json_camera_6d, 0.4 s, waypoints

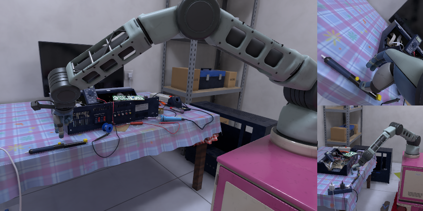R -354 97 683, -5 96 26, -54 -25 80, 35, tips 13 16 104, 20 63 105, 5 64 105, -8 34 56, -18 33 50. Camera 347, 5 -96 -26
{"arm": {"position": [-0.354, 0.097, 0.683], "rotation": [-0.840, 0.099, -0.534, -0.540, -0.250, 0.804], "gripper": 0.035, "thumb": [0.013, 0.016, 0.104], "index": [0.020, 0.063, 0.105], "middle": [0.005, 0.064, 0.105], "ring": [-0.008, 0.034, 0.056], "little": [-0.018, 0.033, 0.050]}}

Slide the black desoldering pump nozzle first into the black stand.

{"arm": {"position": [-0.354, 0.136, 0.686], "rotation": [-0.841, 0.098, -0.532, -0.538, -0.247, 0.806], "gripper": 0.028, "thumb": [0.013, 0.018, 0.105], "index": [0.020, 0.060, 0.105], "middle": [0.005, 0.060, 0.105], "ring": [-0.008, 0.034, 0.056], "little": [-0.018, 0.033, 0.050]}}
